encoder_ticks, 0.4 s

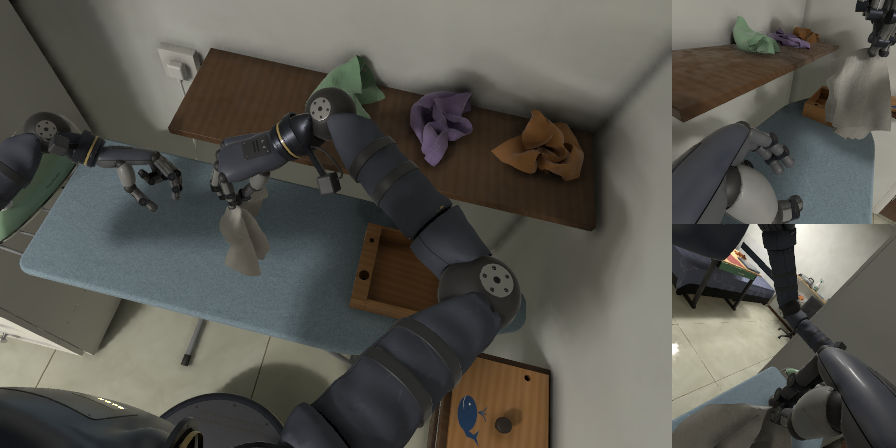R joints 81 38 -81 90 134 -72 -72, 463 -47 1192, -14 27 -95, -43 85 30, 0, tips 14 38 125, 22 49 125, 6 49 126, -10 43 56, -22 42 51. L joints 31 36 -30 84 99 -72 -14, 503 128 1053, -44 -56 -70, -73 68 -9, 30, tips 15 -24 124, 24 -70 126, 7 -69 125, -10 -40 66, -21 -39 60. Torso joints 868. Base. Camera 120 -253 1833, 47 5 -88, 22 -97 7
2968,2481,1130,3077,3572,1227,1227,0,14,38,125,22,49,125,6,49,126,-10,43,56,-22,42,51,2406,2460,1701,3009,3177,1233,1885,30,15,-24,124,24,-70,126,7,-69,125,-10,-40,66,-21,-39,60,868,0,0,2048

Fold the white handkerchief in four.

2966,2459,1137,3038,3585,1167,1185,0,18,65,114,20,37,121,5,37,119,-10,43,56,-21,41,51,2446,2412,1685,2926,3200,1194,1889,31,15,-24,124,24,-70,126,6,-70,125,-10,-40,66,-21,-39,60,868,0,0,2048
